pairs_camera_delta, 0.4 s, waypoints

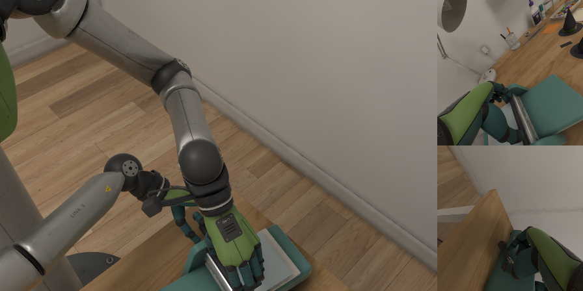R -31 187 896, 34 91 21, 85 -40 35, 13, tips 15 28 125, 15 68 126, 6 44 74, -10 40 66, -21 39 60. L 14 228 771, 0 66 75, -53 -64 56, 77, tips 14 0 124, 21 -92 126, 4 -92 126, -13 -93 122, -27 -94 108. Camera 849, 0 -66 -75

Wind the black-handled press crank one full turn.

R: position x=-35 y=+33 z=+5 rotation rx=+0.1 ry=+0.0 rz=-0.1 thumb thumb_x=+0 thumb_y=+0 thumb_z=+0 index index_x=+0 index_y=-1 index_z=+0 middle middle_x=+0 middle_y=+0 middle_z=+0 ring ring_x=+0 ring_y=+1 ring_z=+0 little little_x=+0 little_y=+0 little_z=+1 | L: position x=+0 y=+8 z=+11 rotation rx=+0.0 ry=+0.0 rz=+0.0 grip=-2 thumb thumb_x=+1 thumb_y=-2 thumb_z=+1 index index_x=+0 index_y=+0 index_z=+0 middle middle_x=+0 middle_y=-1 middle_z=+0 ring ring_x=+0 ring_y=+0 ring_z=+0 little little_x=+0 little_y=+0 little_z=+0
